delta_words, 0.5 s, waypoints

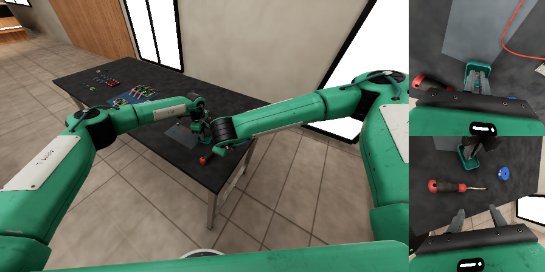R 92 473 410, 18 85 50, 47 -52 71, 60. L -6 560 542, 17 98 -4, 33 -1 94, 11. Camera 582, 0 71 70, 100 0 0

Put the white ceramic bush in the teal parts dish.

R right 0 L right 1 down 2 tipaway 0 open 15
